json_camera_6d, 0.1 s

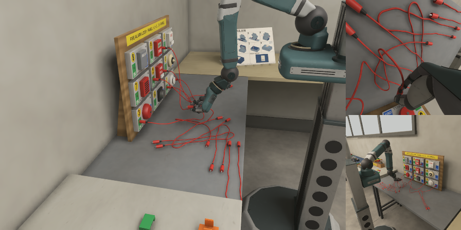R 94 -38 1269, -72 15 67, -11 94 -33, 2, tips 15 34 124, 17 57 125, 7 45 63. Base. Camera 1442, -4 -89 -45
{"arm": {"position": [0.094, -0.038, 1.269], "rotation": [0.682, 0.309, 0.663, -0.108, 0.939, -0.326], "gripper": 0.002, "thumb": [0.015, 0.034, 0.124], "index": [0.017, 0.057, 0.125], "middle": [0.007, 0.045, 0.063]}, "base": [0.000, 0.000, 0.000]}

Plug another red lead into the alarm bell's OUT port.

{"arm": {"position": [0.060, -0.037, 1.282], "rotation": [0.690, 0.296, 0.660, -0.104, 0.943, -0.315], "gripper": 0.000, "thumb": [0.017, 0.048, 0.120], "index": [0.018, 0.043, 0.120], "middle": [0.007, 0.045, 0.063]}, "base": [0.000, 0.000, 0.000]}
